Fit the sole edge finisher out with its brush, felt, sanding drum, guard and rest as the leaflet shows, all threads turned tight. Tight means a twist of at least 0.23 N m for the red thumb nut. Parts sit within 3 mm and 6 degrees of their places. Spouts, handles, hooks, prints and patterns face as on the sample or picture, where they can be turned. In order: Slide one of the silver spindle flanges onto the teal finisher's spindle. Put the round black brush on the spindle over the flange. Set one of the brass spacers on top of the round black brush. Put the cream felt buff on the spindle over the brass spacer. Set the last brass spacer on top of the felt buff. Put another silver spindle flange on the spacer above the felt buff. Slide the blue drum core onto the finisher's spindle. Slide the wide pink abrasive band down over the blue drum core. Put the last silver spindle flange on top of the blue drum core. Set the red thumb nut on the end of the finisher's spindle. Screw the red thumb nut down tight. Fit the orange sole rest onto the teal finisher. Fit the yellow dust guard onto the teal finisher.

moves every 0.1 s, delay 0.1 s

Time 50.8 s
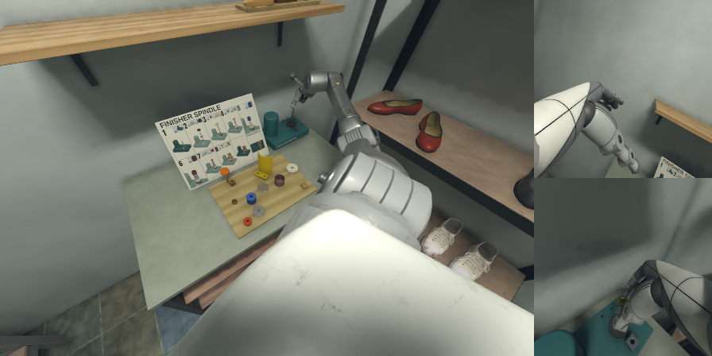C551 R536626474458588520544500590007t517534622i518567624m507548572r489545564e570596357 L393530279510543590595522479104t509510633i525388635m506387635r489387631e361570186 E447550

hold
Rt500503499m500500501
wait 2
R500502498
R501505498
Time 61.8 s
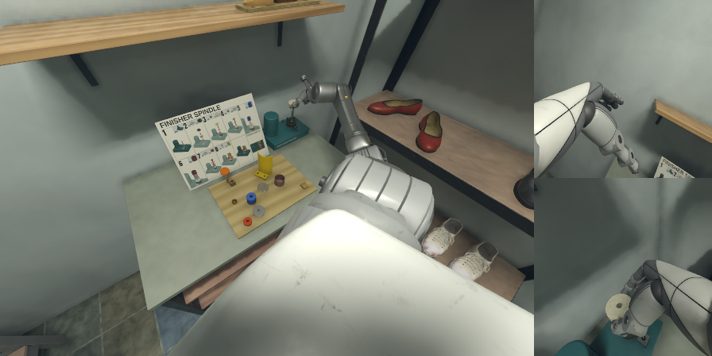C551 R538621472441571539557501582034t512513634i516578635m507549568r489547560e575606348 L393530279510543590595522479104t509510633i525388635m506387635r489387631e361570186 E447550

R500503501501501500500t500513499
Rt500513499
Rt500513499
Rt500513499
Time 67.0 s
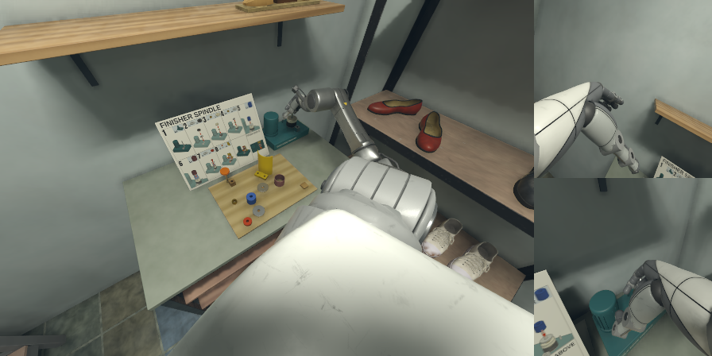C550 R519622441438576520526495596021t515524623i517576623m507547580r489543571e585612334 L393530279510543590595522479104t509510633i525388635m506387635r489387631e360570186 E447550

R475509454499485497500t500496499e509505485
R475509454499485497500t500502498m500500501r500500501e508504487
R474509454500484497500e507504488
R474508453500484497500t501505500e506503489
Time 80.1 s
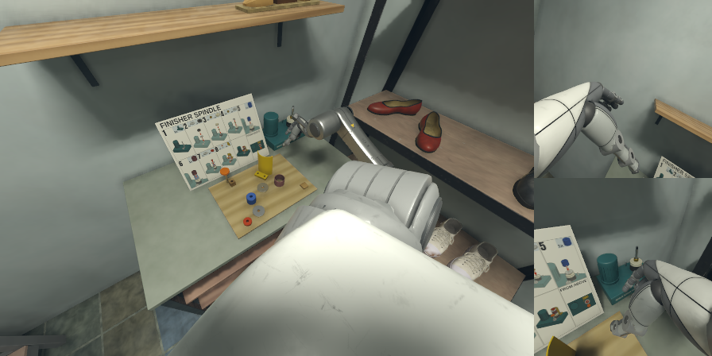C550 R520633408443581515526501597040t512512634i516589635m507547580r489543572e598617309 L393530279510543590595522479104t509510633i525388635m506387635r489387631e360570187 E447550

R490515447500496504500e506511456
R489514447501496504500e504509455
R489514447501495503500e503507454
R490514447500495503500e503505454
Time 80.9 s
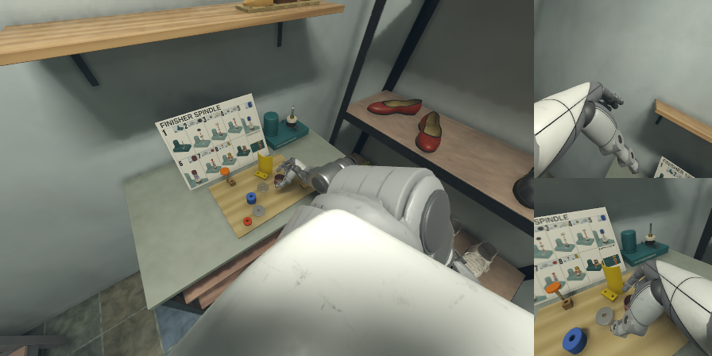C550 R510645363434574509513500599040t512512634i516589635m507547580r489543572e600621267 L392530279510543590595522479104t509510633i525388635m506387635r489387631e360570187 E447550

R491513452501496503500
R493510460501496503500
R495507471e498493474
R497504484e494499483
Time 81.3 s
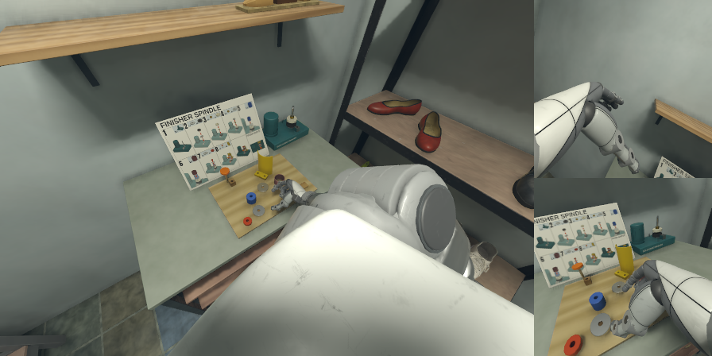C550 R506650344430571507508499600040t512512634i516589635m507547580r489543572e600617251 L392530279510543590595522479104t509510633i525388635m506387635r489387631e360570187 E447550

R499502494499499501500e497500494
Re500499500
hold
hold
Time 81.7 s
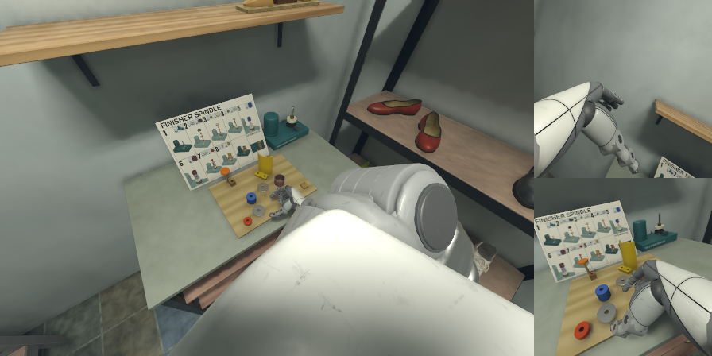C550 R505652341429571506508500600040t512512634i516589635m507547580r489543572e599617249 L392531279510543590595522479104t509510633i525388635m506387635r489387631e361570187 E447550

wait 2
R501500500
hold
R501500500
hold
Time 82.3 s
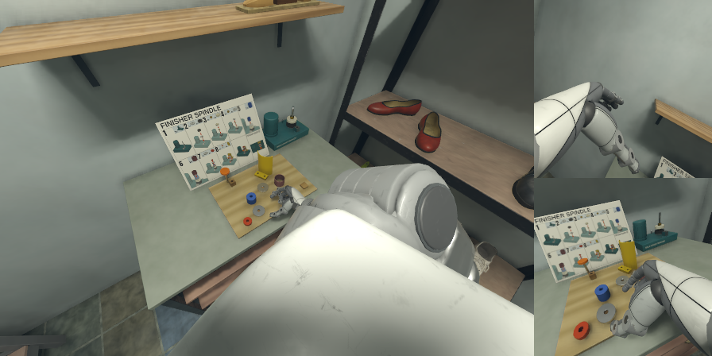C550 R505652341429571506507500600040t512512634i516589635m507547580r489543572e599617249 L392531279510543590595522479104t509510633i525388635m506387635r489387631e360570187 E447550

hold
R494505500
R486512501
R480516502
R479517502
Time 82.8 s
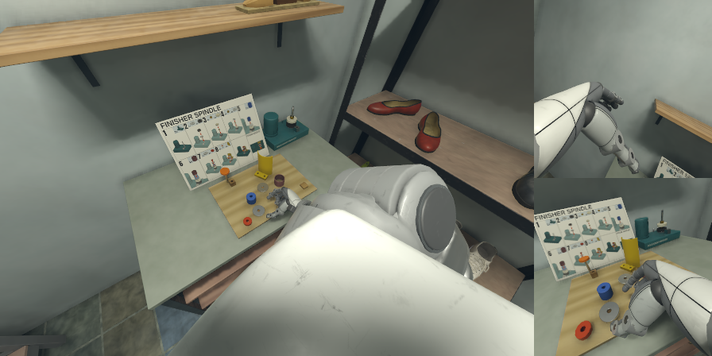C550 R500656342429570506507499600040t512512634i516589635m507547580r489543572e593623250 L392531279510543590595522479104t509510633i525388635m506387635r489387631e360570187 E447550

R484515501
R490512500
R493511500
R494510500
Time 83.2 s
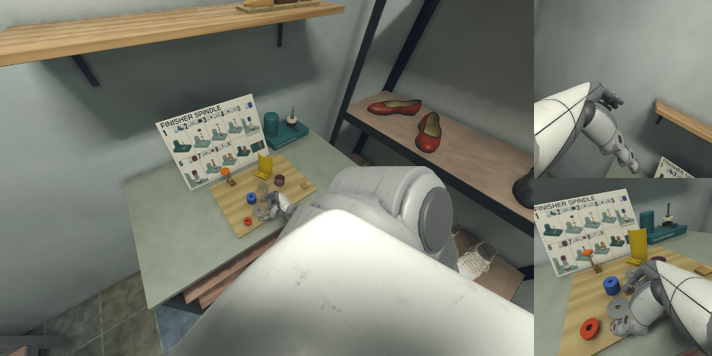C550 R494663343429571506507500600040t512512634i516589635m507547580r489543572e588627251 L392531279510543590595522479104t509510633i525388635m506387635r489387631e361570187 E447550

R497505500
hold
R501500499
hold
Ri500498500
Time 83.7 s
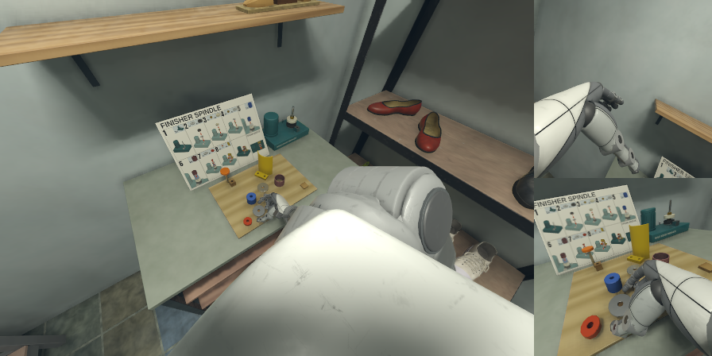C550 R493664343429571506507500600040t512512634i516589635m507547580r489543572e587628251 L392531279510543590595522479104t509510633i525388635m506387635r489387631e361570187 E447550

Rt501503500i500495500
hold
Ri500495500
Rt501502500i500495500
Ri499495500
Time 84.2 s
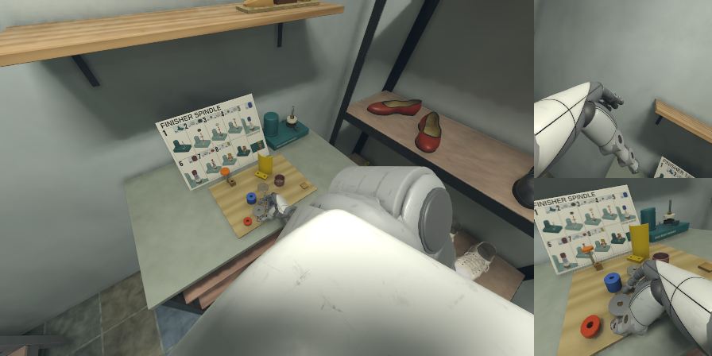C550 R493664343429571506507500600034t513515634i517584635m507547580r489543572e587628251 L392531279510543590595522479104t509510633i525388635m506387635r489387631e361570187 E447550

Rt501502500i500495500
Rt501503500i500495500
Rt500504500i500495500
Rt500500501i500499500
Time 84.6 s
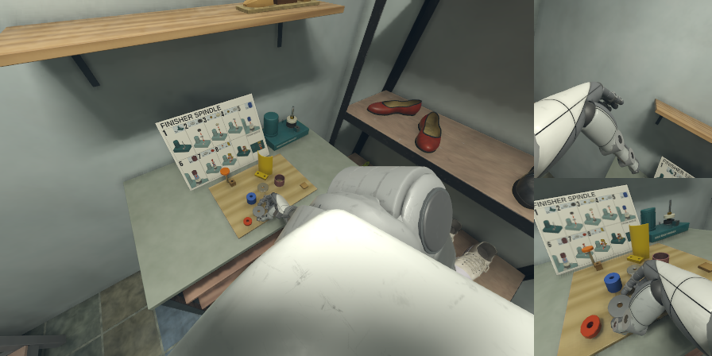C550 R493664343429571506507500600030t513516634i516579636m507547580r489543572e587628251 L392531279510543590595522479104t509510633i525388635m506387635r489387631e361570187 E447550

Rt500504500i501495499r500500499
Rt500509499i501491498m500500497r500500497
Rt501512498i501489497
Rt501511498i501490498m500500496r500500497
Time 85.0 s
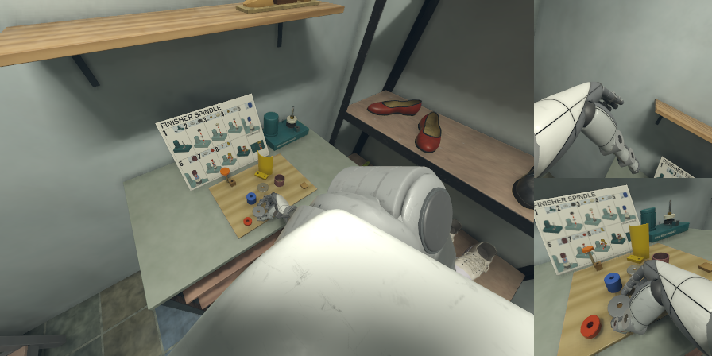C550 R493664343429571506507500600028t513517634i517577635m507547578r489543570e587628251 L392531279510543590595522479104t509510633i525388635m506387635r489387631e361570187 E447550

Rt501513498i501488498m500500497r500500497
Rt501512498m500500497r500500497
Rt501512499m500500497r500500497
R501497500t500512499m500500497r500500497
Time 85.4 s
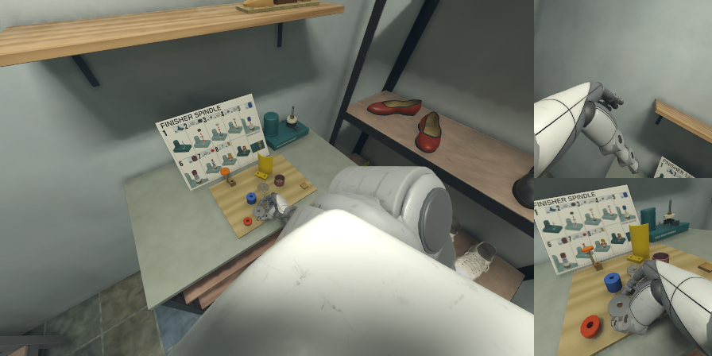C550 R493664343429571506507500600028t513518634i516577635m507547574r489543566e587628251 L392531279510543590595522479104t509510633i525388635m506387635r489387631e361570187 E447550

R502490501t500512499m500500497r500501497
R504481504t501512499m500500497r500501497
R511477516500502500500t501512498m500500497r500501497
R518478528500504500500t501512498m500501497r500501498
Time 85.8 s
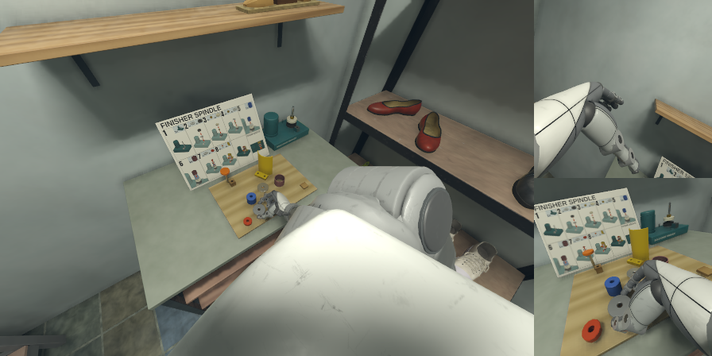C550 R494659344429571506508500600028t513517634i516577635m507547570r489544563e588628253 L392531279510543590595522479104t509510633i525388635m506387635r489387631e361570187 E447550

R523482536500504500500t501513498e507503525
R526486540500505500500t500512499r500502499e508501527
R527487542501506500500t500512499m500501499e509499529
R528487542501506500500t500512499e509498529
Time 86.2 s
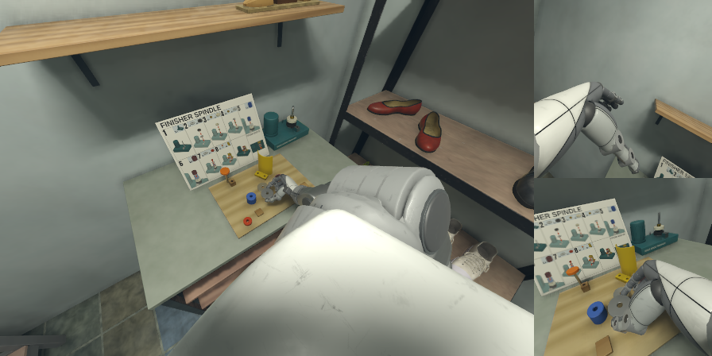C550 R505651361430571510515500599029t513517634i516577635m507548568r489546561e593628265 L392530279510543590595522479104t509510633i525388635m506387635r489387631e361570187 E447550

R527487541500506500500t500513498e508497529
R527487541500506500500t500513498e507496528
R526487541501506500500t500513498
R526487542501506500500t500512498
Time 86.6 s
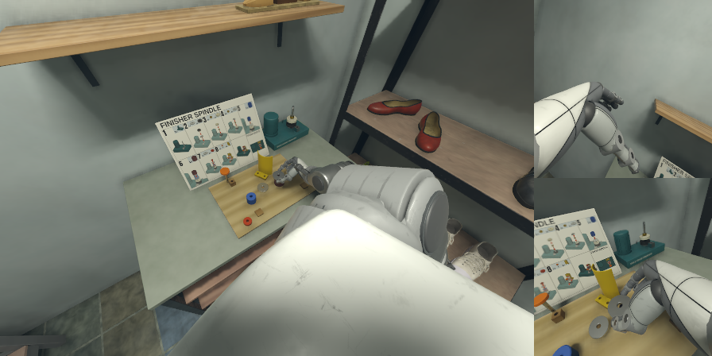C550 R517646379431571516523500597029t513518634i516577635m507549567r489547560e597625278 L392530279510543590595522479104t509510633i525388635m506387635r489387631e360570187 E447550

R524487542501506500500t500512498
R521487543501506500500t500512498e499498532
R519487545500506500500t500512498e496499534
R516487545500506500500t500512498e494497536
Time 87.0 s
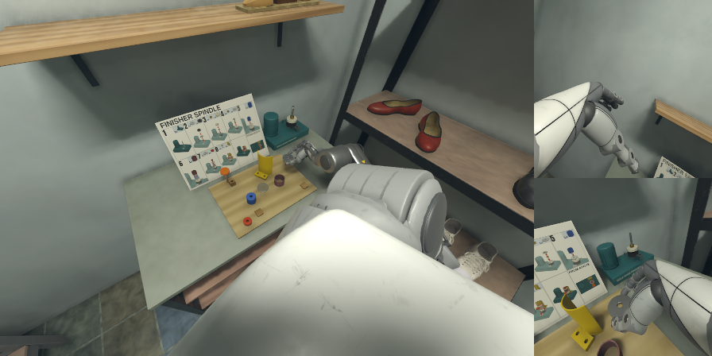C550 R527640399432570522531500595029t513518634i516577635m507549567r489547560e598623293 L392530279510543590595522479104t509510633i525388635m506387635r489387631e360570187 E447550

R513486546501507499500t500512498e492496537
R511486547501507499500t500512499e489496539
R508487547500506500500t500512499e487496540
R505487548500506500500t500512499e485495541
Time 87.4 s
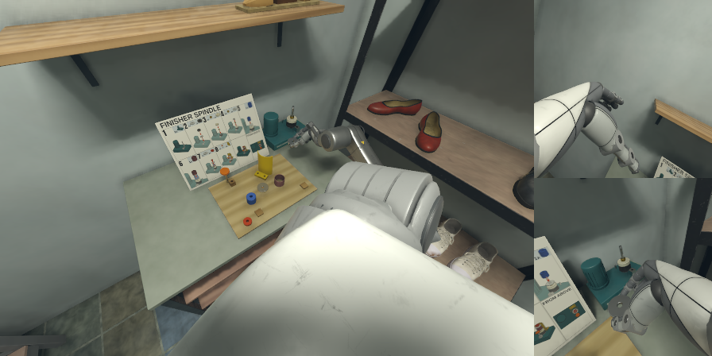C550 R533635420435570528539500592029t513517634i516577635m507549567r489547560e595620309 L392530279510543590595522479104t509510633i525388635m506387635r489387631e360570187 E447550

R503487548501506499500t500513498e483493541
R503487548501506499500t500513498e481491540
R503487548501506499500t500512498e480490539
R502486547501506499500t500512498e479488539
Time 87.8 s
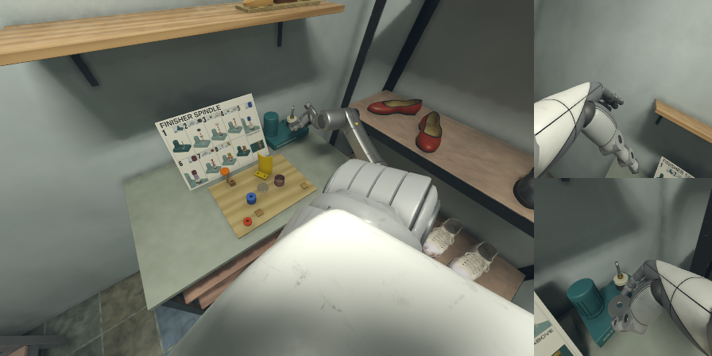C550 R535630442437570532546500589029t513518634i516577635m507549567r489547560e588616327 L393530279510543590595522479104t509510633i525388635m506387635r489387631e360570186 E447550

R502486547501507499500t500512498e478486539
R503487547501507500500t500512498e476484538
R503488544500506500500t500512498e476483535
R502490538500505499500t500512499e477483530
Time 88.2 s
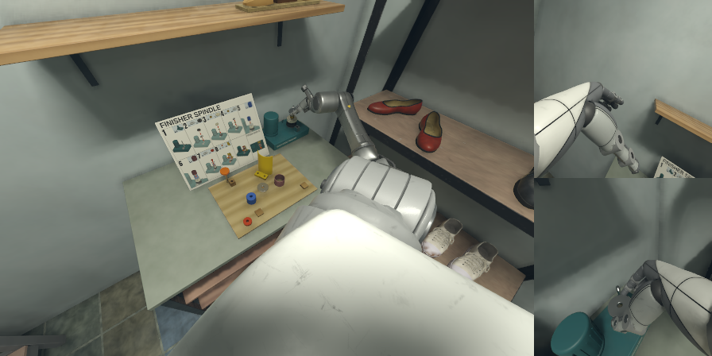C550 R537624463440570538554501584029t513518634i516577635m507549567r489547560e579609343 L393530279510543590595522479104t509510633i525388635m506387635r489387631e360570186 E447550

R501498525t500512499
R500506512501502499500t500512499
R500506503t500513498
Rt500513498
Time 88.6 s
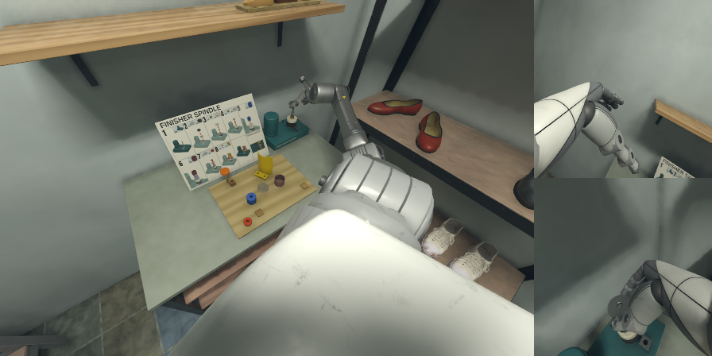C551 R537625473442571540557500582029t513517634i516577635m507549567r489547560e574606348 L393530279510543590595522479104t509510633i525388635m506387635r489387631e361570186 E447550

Rt500512498
Rt500512498
Rt500512498
Rt500512498
R500498498t500512498
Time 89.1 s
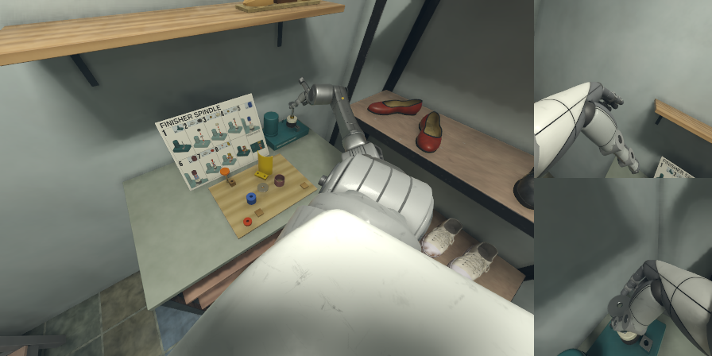C551 R537625473442571541557500582029t513518634i516577635m507549567r489547560e574606348 L393530279510543590595522479104t509510633i525388635m506387635r489387631e360570186 E447550

Rt500512499
R500498497t500512499
Rt500512499
Rt500513498
R500498499t500513498
R500500499t500513498
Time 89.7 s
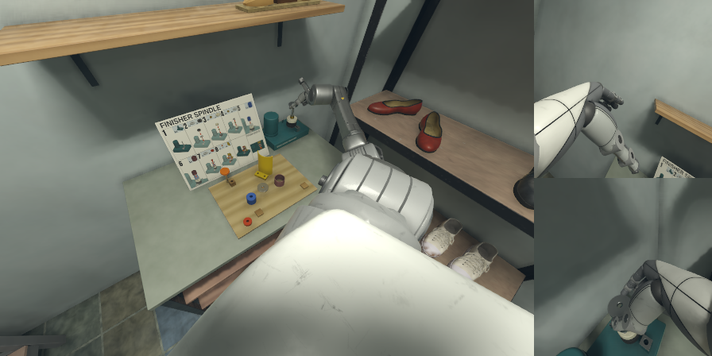C550 R537625473442571541557500582029t513518634i516577635m507549567r489547560e574606348 L393530279510543590595522479104t509510633i525388635m506387635r489387631e360570186 E447550

R501502499t499512498
R501505499t499512498
R501506499t499512498
R500510498t499512498
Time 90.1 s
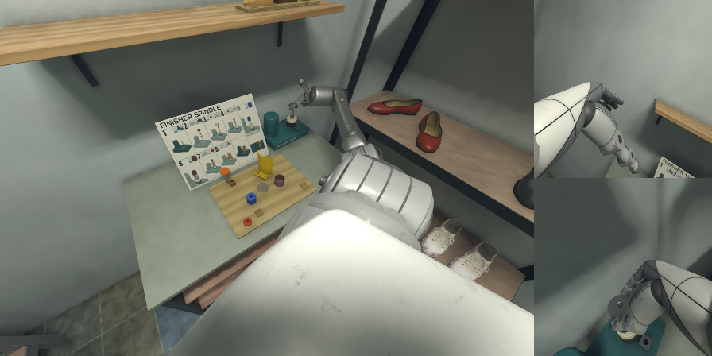C550 R537627473442571540557500582029t513518634i516577635m507549567r489547560e574607348 L393530279510543590595522479104t509510633i525388635m506387635r489387631e360570186 E447550

R500516498t499512498
R500521498t499512498e492509498
R500522499t499512499e490510497
R500519499t499512499
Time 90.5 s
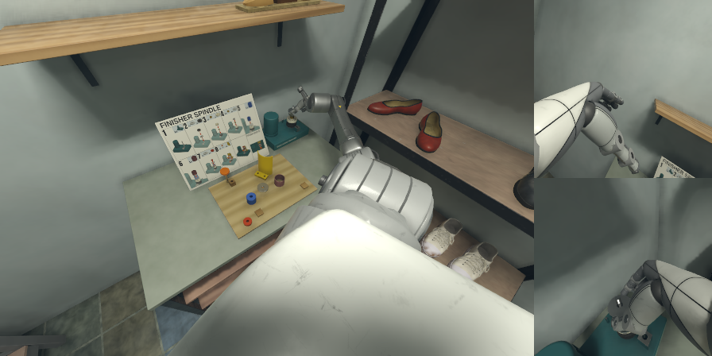C550 R537636473442571540557500582029t513517634i516577635m507549567r489547560e571610347 L393530279510543590595522479104t509510633i525388635m506387635r489387631e360570186 E447550

R500513498t499512499
R500507498t499513498
Rt499513498
Rt499513498
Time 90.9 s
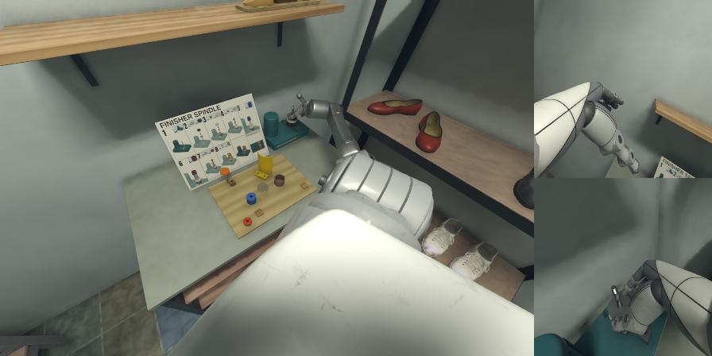C550 R537641473442571541557500582029t513518634i516577635m507549567r489547560e570611346 L393530279510543590595522479104t509510633i525388635m506387635r489387631e360570186 E447550

Rt499512498
Rt499512498
Rt500506499i501494499
Rt500501500i500501500
Rt500499500
Ri500501500
Rt500499500
Rt500499500i500501500
Rt499495500i500505500m500500501
Rt499494500i500510500m500499506r500498505
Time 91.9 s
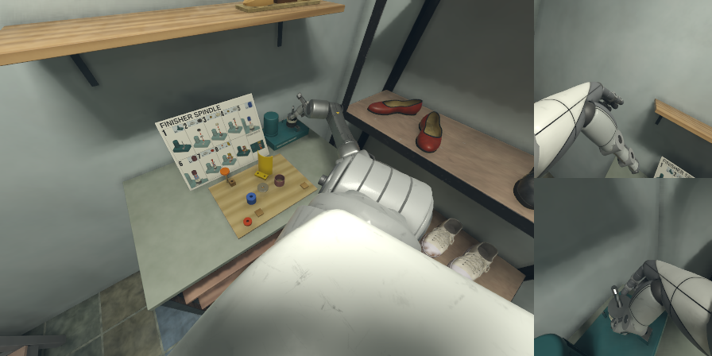C550 R537641473442571541557500582034t513514634i516580636m507549567r489547560e570611346 L393530279510543590595522479104t509510633i525388635m506387635r489387631e360570186 E447550

Rt499496500i500508500r500497507
Rt500500499m500500506r500498508
Rt500503500m500500506r500499506
Rm500499506
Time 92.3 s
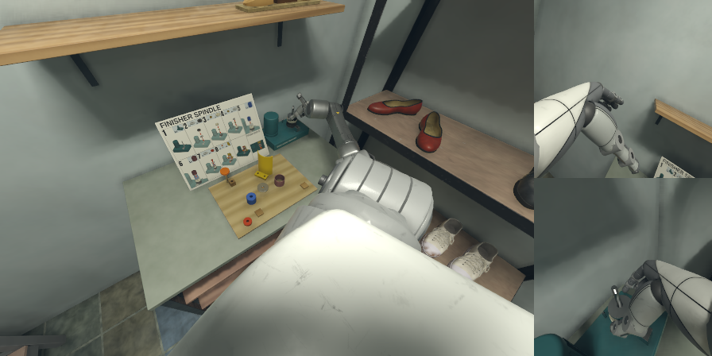C550 R537641473442571541557500582040t512512634i516588636m507548575r489544569e570611346 L393530279510543590595522479104t509510633i525388635m506387635r489387631e360570186 E447550

Rm500499505r500500502
Rr500500501
hold
hold
R500489498t500501500i500497500
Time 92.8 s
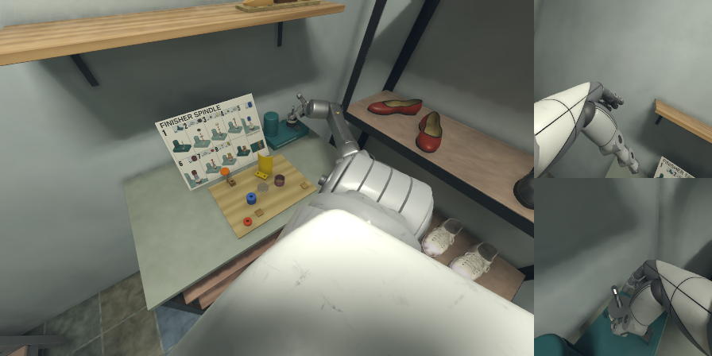C550 R537641473442571541557500582038t512513634i516588636m507547580r489544571e570611346 L393530279510543590595522479104t509510633i525388635m506387635r489387631e360570186 E447550

R500477497t500503500
R500466493i500497500
R500460486500499500500e513494497
R500468473500495500500t499498500i500499500e518500488
